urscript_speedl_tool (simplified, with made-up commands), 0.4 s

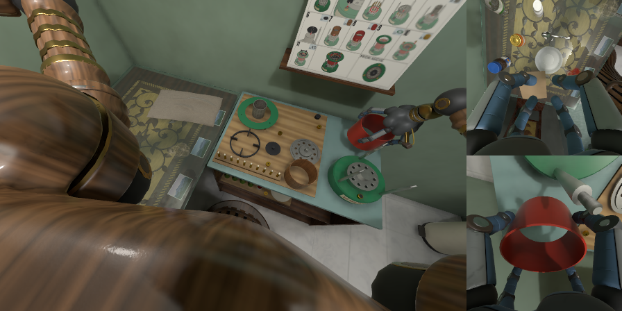R 686 631 435, 3 95 31, -63 -22 75, 153, tips 0 -88 179, 86 -1 179, 0 84 179, -87 -1 179. L -696 345 170, 0 100 0, 76 0 65, 50, tips 0 35 179, 35 0 178, 0 -35 178, -34 0 178. Base. Camera 1556, 0 91 42, 100 0 0

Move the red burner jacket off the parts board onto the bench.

right: speedl(in_tool([-0.058, -0.063, 0.165, 0.00, 0.00, 0.00]), a=5)
right: rq_move(75)
right: set_thumb([0.000, 0.000, 0.000])
right: set_index([-0.003, 0.003, -0.001])
right: set_middle([0.000, 0.000, 0.000])
right: set_ring([-0.001, 0.004, -0.002])
left: speedl(in_tool([0.000, 0.001, 0.000, 0.00, 0.00, 0.00]), a=5)
left: rq_move(189)
left: set_thumb([0.000, 0.000, 0.000])
left: set_index([0.000, 0.000, 0.000])
left: set_middle([0.000, 0.000, 0.000])
left: set_ring([0.000, 0.000, 0.000])
set_base([0.000, 0.000, 0.000])
